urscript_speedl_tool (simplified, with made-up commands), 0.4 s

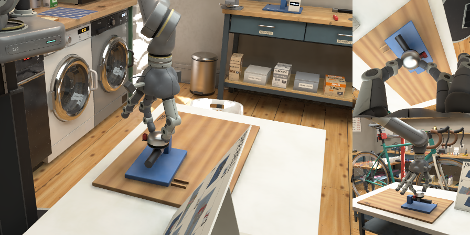R -27 492 1000, 0 100 0, -61 0 79, 40, tips 0 -34 176, 30 117 163, 0 30 177, -30 120 161. Camera 1478, 2 42 91, 100 -4 0

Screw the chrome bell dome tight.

speedl(in_tool([0.000, -0.001, -0.007, 0.01, 0.00, 0.01]), a=5)
rq_move(216)
set_thumb([0.000, -0.006, 0.001])
set_index([0.000, 0.000, 0.000])
set_middle([0.000, 0.006, 0.001])
set_ring([0.000, 0.000, 0.000])
